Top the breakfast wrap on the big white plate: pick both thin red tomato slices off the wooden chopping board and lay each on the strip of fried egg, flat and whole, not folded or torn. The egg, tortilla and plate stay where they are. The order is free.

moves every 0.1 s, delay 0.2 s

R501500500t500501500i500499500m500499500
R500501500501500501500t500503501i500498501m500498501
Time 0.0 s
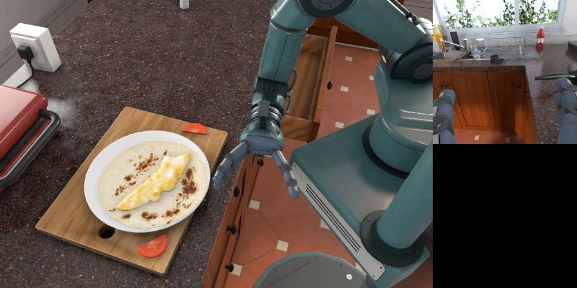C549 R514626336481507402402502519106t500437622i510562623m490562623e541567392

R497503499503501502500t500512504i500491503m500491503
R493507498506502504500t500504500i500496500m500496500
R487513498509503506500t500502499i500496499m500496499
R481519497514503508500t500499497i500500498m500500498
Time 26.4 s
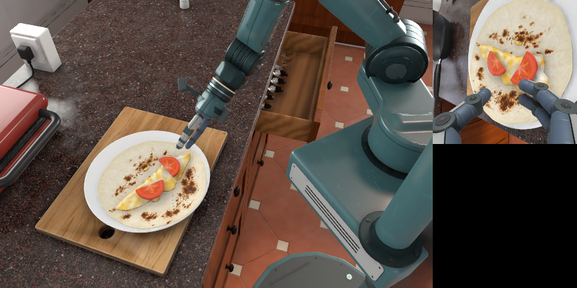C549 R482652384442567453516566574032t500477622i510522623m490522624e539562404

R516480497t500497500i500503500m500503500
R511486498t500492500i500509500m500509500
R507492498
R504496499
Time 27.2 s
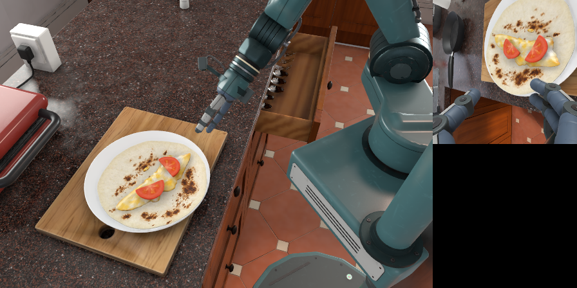C549 R492638382443567452516566573055t500465622i510535623m490535624e553551401

hold
hold
hold
hold
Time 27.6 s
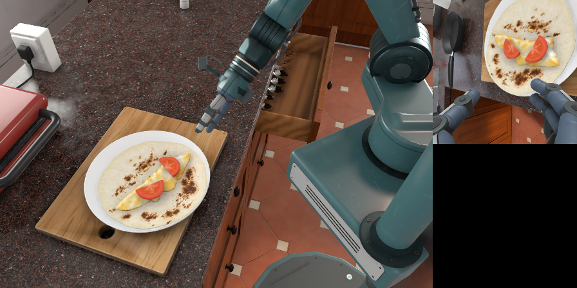C549 R492638382443567452516566573055t500465622i510535623m490535624e553551401

hold
hold
hold
hold
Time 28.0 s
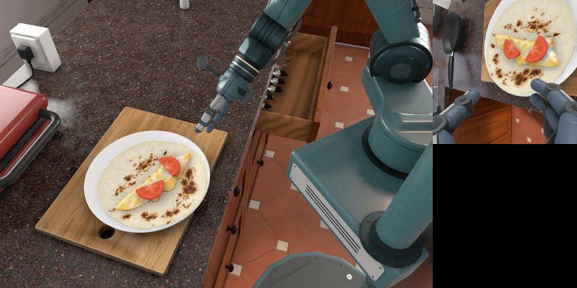C549 R492638382443567452516566573055t500465622i510535623m490535624e553551401

done
